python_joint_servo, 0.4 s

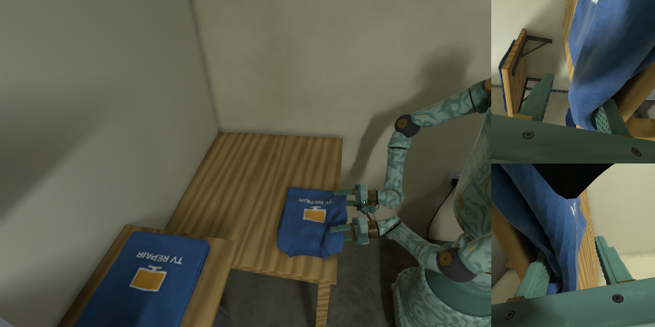R joints 59 15 -125 76 0 -96 74, 530 -114 48, 98 -1 -18, 18 -1 98, 52. L joints 36 8 -84 64 -24 -89 48, 537 78 50, 97 20 -16, -16 0 -99, 47. Torso joints 409. Base. Camera 571 818 1042, 27 -72 -64, -96 -25 -12
right.servo_j([1.037, 0.270, -2.183, 1.331, 0.008, -1.681, 1.291])
right.gripper.move(0.052)
left.servo_j([0.637, 0.141, -1.472, 1.117, -0.412, -1.554, 0.836])
left.gripper.move(0.047)
torso.move(0.409)
base.move(0.000, 0.000, 0.000)

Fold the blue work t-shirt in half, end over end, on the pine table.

right.servo_j([1.034, 0.268, -2.184, 1.324, 0.006, -1.677, 1.293])
right.gripper.move(0.043)
left.servo_j([0.636, 0.143, -1.472, 1.115, -0.414, -1.552, 0.838])
left.gripper.move(0.039)
